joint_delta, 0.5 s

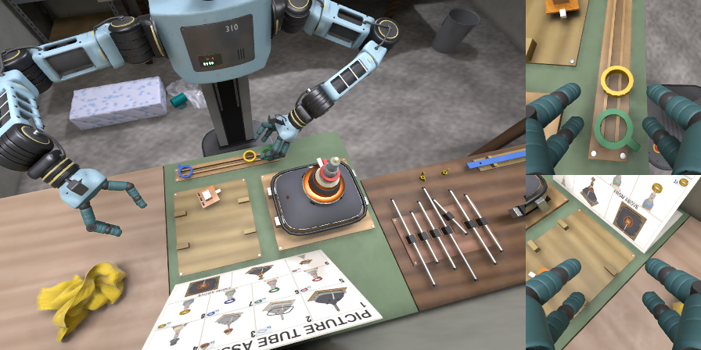R joints 101 83 -91 105 -70 57 -113, 535 -316 204, 53 47 -71, 67 -75 0, 58, tips 19 -37 131, 19 37 131, -19 37 131, -19 -37 131. L joints 64 65 -78 129 -82 48 -125, 361 56 65, 0 -70 -71, -100 -1 0, 59, tips 19 38 131, 19 -38 131, -19 -38 131, -19 38 131. Torso joints 563. Base. Camera 769 -53 723, -42 11 -90, 27 96 -2

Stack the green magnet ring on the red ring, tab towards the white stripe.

R500500500500500500500501t500500499i500500500m500500500r500499500 L463487477476466469476477t500490500i500509500m500509500r500491500
